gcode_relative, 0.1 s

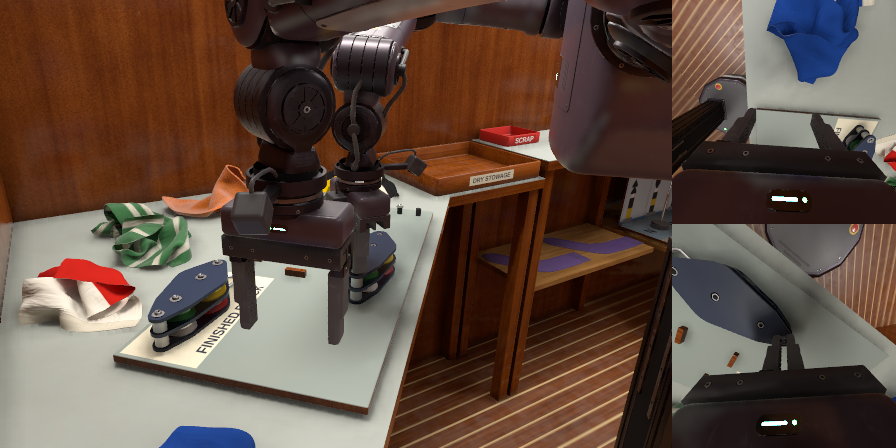R 389 73 81, 0 0 -100, -63 78 0, 7. L 385 347 147, 0 0 -100, 100 1 0, 79. Base. Camera 223 737 416, 27 -89 -37, -96 -29 0

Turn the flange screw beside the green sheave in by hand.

T1 G91 G1 X0.2 Y-0.7 Z-0.1 A0.2 B0.0 C-1.3 S22.4
